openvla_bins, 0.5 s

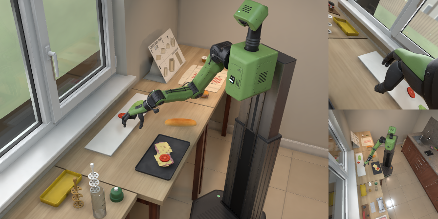R -176 90 1971, -21 84 50, -98 -17 -13, 70, tips 15 4 124, 23 89 125, 7 89 125, -10 40 66. Base. Camera 1281, 2 -84 -55

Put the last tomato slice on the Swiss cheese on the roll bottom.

111 89 181 123 189 162 186 128 128 128 128 128 128 128 128 128 128 128 128 128 128 128
